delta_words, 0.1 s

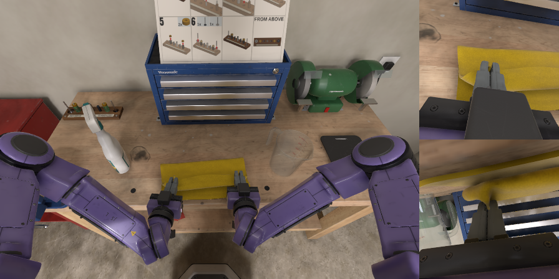R 100 609 315, 0 33 94, -100 0 0, 6. L -123 608 289, 8 33 94, 100 0 -9, 6. Base. Head 0 52. Camera 1541, 0 79 62, 100 0 0

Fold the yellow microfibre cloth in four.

R down 1 near 3 tipaway 1 open 1 L down 1 near 3 tipaway 1 open 1 B500500500
